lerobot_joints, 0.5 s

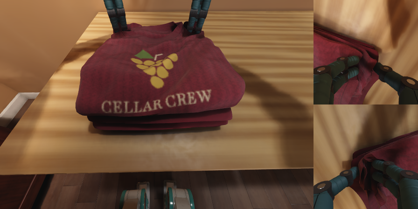R joints 86 36 -76 67 -90 84 63, 546 -114 80, -6 1 -100, -96 27 6, 22, tips 0 -19 145, 12 20 147, -12 19 146. L joints 92 38 -87 68 -81 77 67, 546 114 81, -5 -2 -100, 94 33 -6, 23, tips 0 21 145, 12 -20 146, -12 -20 146. Torso joints 481. Base. Head 0 58. Camera 177 0 221, 53 0 -85, 0 -100 0
{"right_j1.pos": 86.4, "right_j2.pos": 36.5, "right_j3.pos": -76.0, "right_j4.pos": 67.3, "right_j5.pos": -89.9, "right_j6.pos": 83.7, "right_j7.pos": 63.3, "right_grip.pos": 17, "right_thumb_x.pos": 0.0, "right_thumb_y.pos": -19.3, "right_thumb_z.pos": 145.1, "right_index_x.pos": 11.5, "right_index_y.pos": 19.7, "right_index_z.pos": 146.6, "right_middle_x.pos": -11.5, "right_middle_y.pos": 18.9, "right_middle_z.pos": 146.1, "left_j1.pos": 92.2, "left_j2.pos": 37.9, "left_j3.pos": -87.2, "left_j4.pos": 68.1, "left_j5.pos": -81.1, "left_j6.pos": 76.9, "left_j7.pos": 66.8, "left_grip.pos": 18, "left_thumb_x.pos": 0.0, "left_thumb_y.pos": 20.5, "left_thumb_z.pos": 145.2, "left_index_x.pos": 11.5, "left_index_y.pos": -19.5, "left_index_z.pos": 145.8, "left_middle_x.pos": -11.5, "left_middle_y.pos": -19.7, "left_middle_z.pos": 146.2, "t1.pos": 481.2, "forward.pos": 0.0, "left.pos": 0.0, "turn_left.pos": 0.0, "pan.pos": 0.1, "tilt.pos": 57.9}

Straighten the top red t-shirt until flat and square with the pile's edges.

{"right_j1.pos": 88.6, "right_j2.pos": 38.3, "right_j3.pos": -75.3, "right_j4.pos": 69.8, "right_j5.pos": -89.3, "right_j6.pos": 85.5, "right_j7.pos": 62.1, "right_grip.pos": 17, "right_thumb_x.pos": 0.0, "right_thumb_y.pos": -19.3, "right_thumb_z.pos": 145.2, "right_index_x.pos": 11.5, "right_index_y.pos": 19.5, "right_index_z.pos": 146.7, "right_middle_x.pos": -11.5, "right_middle_y.pos": 18.8, "right_middle_z.pos": 146.1, "left_j1.pos": 94.6, "left_j2.pos": 39.8, "left_j3.pos": -86.2, "left_j4.pos": 70.1, "left_j5.pos": -80.5, "left_j6.pos": 78.9, "left_j7.pos": 64.6, "left_grip.pos": 20, "left_thumb_x.pos": 0.0, "left_thumb_y.pos": 23.9, "left_thumb_z.pos": 145.2, "left_index_x.pos": 11.5, "left_index_y.pos": -22.5, "left_index_z.pos": 146.9, "left_middle_x.pos": -11.5, "left_middle_y.pos": -22.5, "left_middle_z.pos": 146.7, "t1.pos": 481.3, "forward.pos": 0.0, "left.pos": 0.0, "turn_left.pos": 0.0, "pan.pos": 0.1, "tilt.pos": 57.8}
